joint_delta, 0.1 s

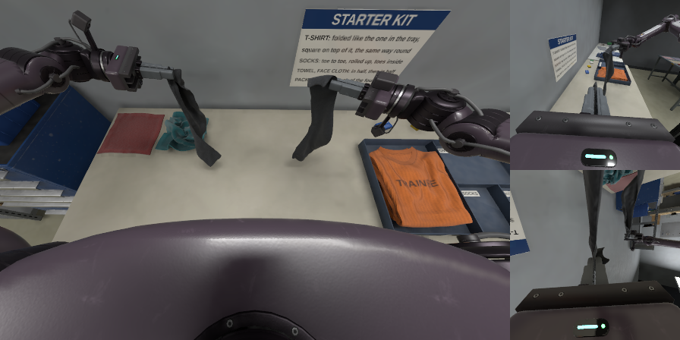R joints -2 106 -22 122 23 27 88, 507 -198 429, 54 83 -11, -84 55 0, 2. L joints 107 73 -116 91 -7 66 -103, 550 230 428, 11 -97 -19, -99 -12 1, 3. Torso joints 843. Base. Head 0 63. Camera 124 6 713, 45 0 -89, 0 -100 0

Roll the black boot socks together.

R526524452505539508510498 L519513495530484484493498 B512515500 E500500
